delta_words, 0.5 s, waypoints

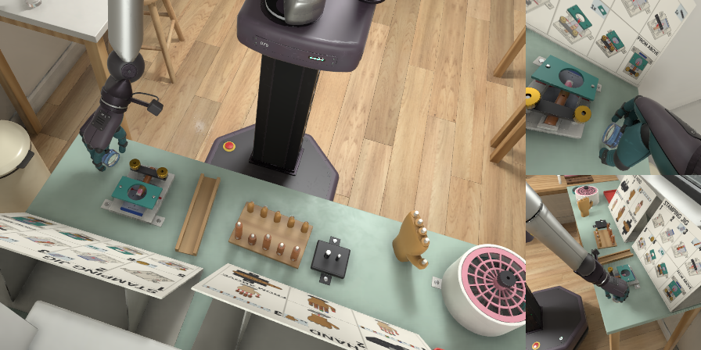R -291 916 612, -1 100 1, -57 1 -82, 32, tips 15 14 124, 15 79 126, 6 44 74, -10 40 66, -21 39 60. Base. Camera 942, 6 84 53, 100 -7 0

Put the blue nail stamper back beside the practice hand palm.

R left 7 up 1 away 6 tipnear 19 cw 1 tipright 26 open 1t500499500i500500500m500500500r500500500l500500500
